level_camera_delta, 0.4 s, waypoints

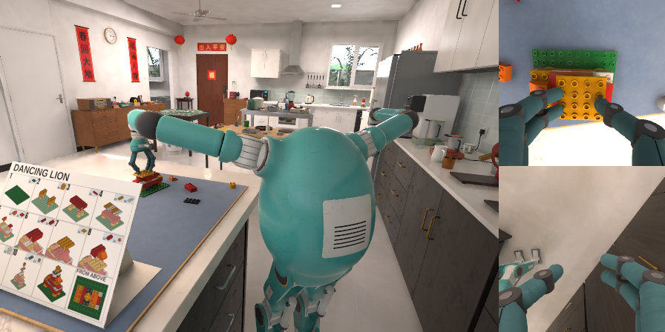R 718 382 1467, 1 100 -1, 95 -1 32, 45, tips 0 -32 146, 12 30 146, -12 31 147. L -464 394 1106, 1 100 2, -50 2 -86, 37, tips 0 24 146, 12 -30 147, -12 -30 147. Base. Camera 502, 1 31 95, 100 -4 0

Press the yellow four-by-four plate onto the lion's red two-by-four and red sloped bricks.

R500500500500500500499t500500500i500500500m500500500 L500515500498500501485t500469485i500525492m500525492 B500500500
